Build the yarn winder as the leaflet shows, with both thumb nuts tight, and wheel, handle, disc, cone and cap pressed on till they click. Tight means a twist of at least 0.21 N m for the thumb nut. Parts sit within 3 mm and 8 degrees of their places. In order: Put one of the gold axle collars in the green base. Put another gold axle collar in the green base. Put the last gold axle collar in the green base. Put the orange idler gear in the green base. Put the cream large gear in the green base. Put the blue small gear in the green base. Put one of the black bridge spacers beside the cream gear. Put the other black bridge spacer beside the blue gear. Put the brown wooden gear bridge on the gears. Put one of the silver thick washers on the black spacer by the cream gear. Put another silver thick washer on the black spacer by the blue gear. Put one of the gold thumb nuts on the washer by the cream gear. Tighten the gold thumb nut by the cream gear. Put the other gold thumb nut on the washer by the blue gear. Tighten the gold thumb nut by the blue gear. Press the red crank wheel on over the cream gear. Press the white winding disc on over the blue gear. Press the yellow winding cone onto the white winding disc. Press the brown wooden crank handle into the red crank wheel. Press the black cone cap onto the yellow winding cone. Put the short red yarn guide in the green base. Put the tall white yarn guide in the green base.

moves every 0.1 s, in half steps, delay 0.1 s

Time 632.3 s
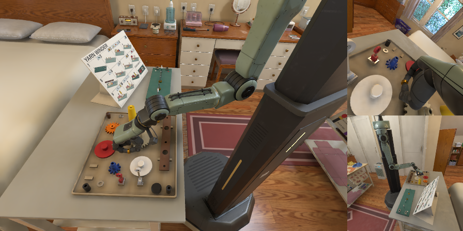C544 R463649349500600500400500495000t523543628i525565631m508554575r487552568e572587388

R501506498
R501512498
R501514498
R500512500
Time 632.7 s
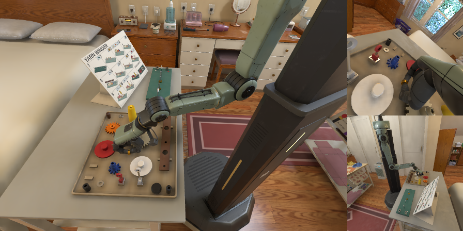C544 R463650349500600500400500495000t523543628i525565631m508554575r487552568e572587388

R500510500
R500510500
hold
hold
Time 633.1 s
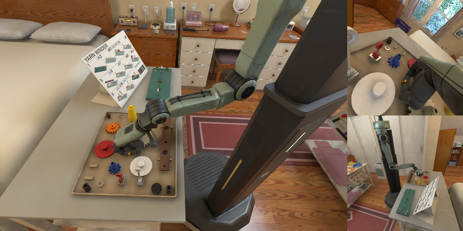C544 R463653349500600500400500495000t523543628i525565631m508554575r487552568e572587388

hold
R500502500
hold
R500502500
hold
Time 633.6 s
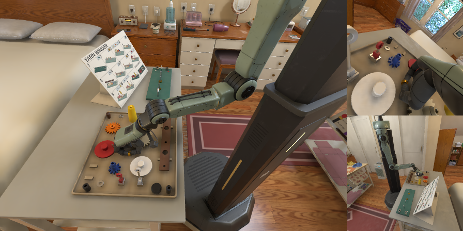C544 R463653349500600500400500495000t523543628i525565631m508554575r487552568e572587388

hold
Rt500503499i500497498
Rt499500500i500500501
Rt500499500i500501500
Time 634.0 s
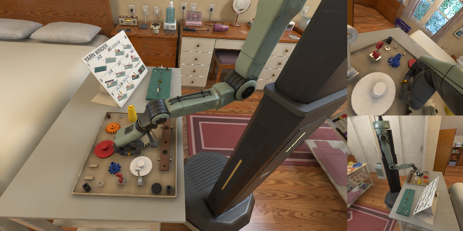C544 R463653349500600500400500495000t523543628i525565631m508554575r487552568e572587388

Ri500501500
Rt501498500i500501499
Ri500502500
Rt500495500i499505500m500500501r500500501
